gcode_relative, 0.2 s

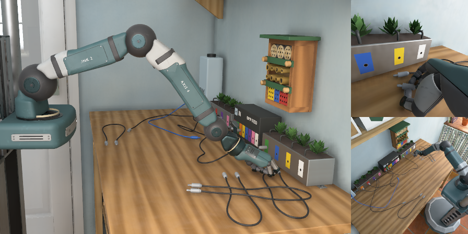R 781 -42 -4, 40 41 -82, 73 -68 2, 3, tips 18 34 105, 18 62 107, 7 44 70. Base. Camera 371 -1303 479, 8 97 -22, 100 -8 2

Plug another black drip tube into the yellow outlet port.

G91 G1 X-2.2 Y-5.1 Z0.9 A3.9 B-5.4 C-4.1 S2.1
M100 (thumb) 0.9 0.8 0.0
M100 (middle) 0.0 0.0 -1.6
